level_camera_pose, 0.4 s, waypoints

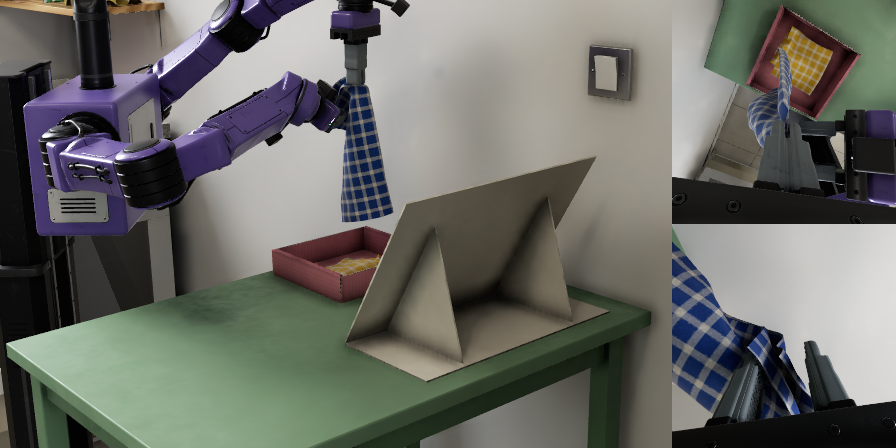R -24 381 2028, 28 28 92, -73 -56 39, 40. L 27 317 2011, -2 100 1, -57 0 -82, 2. Base. Camera 685, -1 28 96, 100 3 0
R494595757528528592427444539040 L507579753498600501443500418002 B500500500

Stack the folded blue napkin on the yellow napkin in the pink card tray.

R490593759528528592427445539023 L507579753498600501443500418000
